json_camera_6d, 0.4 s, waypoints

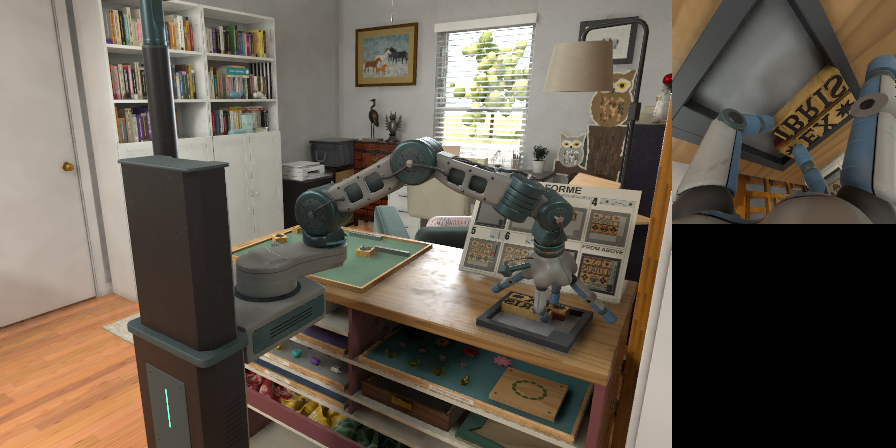R 486 190 1061, 23 84 49, 62 -51 60, 41, tips 0 -30 158, 123 0 139, 0 30 158, -124 0 139. Base. Camera 500, -1 -97 -26
{"arm": {"position": [0.486, 0.190, 1.061], "rotation": [-0.755, -0.166, 0.634, 0.615, -0.514, 0.598], "gripper": 0.041, "thumb": [0.000, -0.030, 0.158], "index": [0.123, 0.000, 0.139], "middle": [0.000, 0.030, 0.158], "ring": [-0.124, 0.000, 0.139]}, "base": [0.000, 0.000, 0.000]}

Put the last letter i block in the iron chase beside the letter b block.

{"arm": {"position": [0.484, 0.183, 1.056], "rotation": [-0.755, -0.165, 0.635, 0.615, -0.515, 0.597], "gripper": 0.041, "thumb": [0.000, -0.030, 0.158], "index": [0.123, 0.000, 0.139], "middle": [0.000, 0.030, 0.158], "ring": [-0.124, 0.000, 0.138]}, "base": [0.000, 0.000, 0.000]}
